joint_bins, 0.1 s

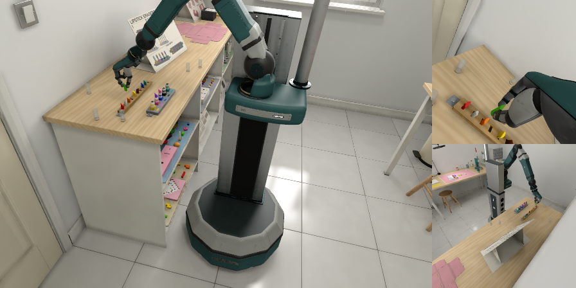R joints 93 31 111 2 -4, 45 -569 912, -4 0 -100, 0 -100 0, 1, tips 15 35 125, 16 59 126, 6 44 69. Torso joints 619. Base. Camera 1102 53 1526, -77 -14 -62, -23 97 6

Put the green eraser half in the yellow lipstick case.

128 125 132 126 128 0 128 128 128 128 128 128 128 128 128 128 128 128 128
